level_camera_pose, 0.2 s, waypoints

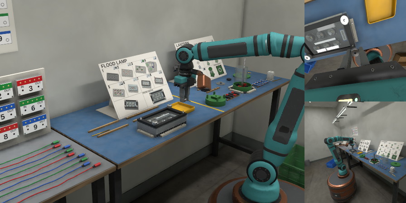R 160 603 1615, 0 100 0, 71 0 70, 24. Base. Camera 730, 0 36 93, 100 -1 0
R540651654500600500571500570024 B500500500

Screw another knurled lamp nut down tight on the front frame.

R539653651500600500560500580000
